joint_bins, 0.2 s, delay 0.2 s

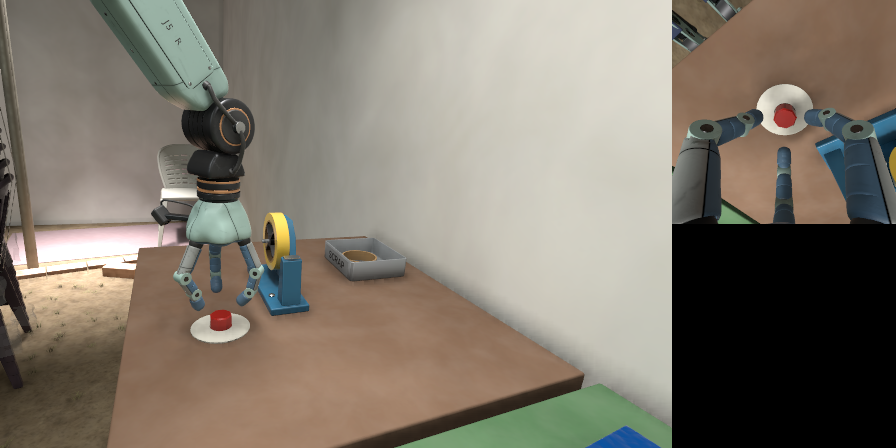R joints -20 13 118 -6 39 -1, 369 140 61, 0 0 -100, 90 43 1, 54, tips 0 -35 146, 30 17 147, -30 18 147. Torso joints 183. Base. Camera 257 -418 327, 47 85 -25, 88 -46 8

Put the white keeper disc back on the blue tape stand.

128 129 128 128 127 128 94 128 130 128 126 127 128 130 127 128 128 128 128 128
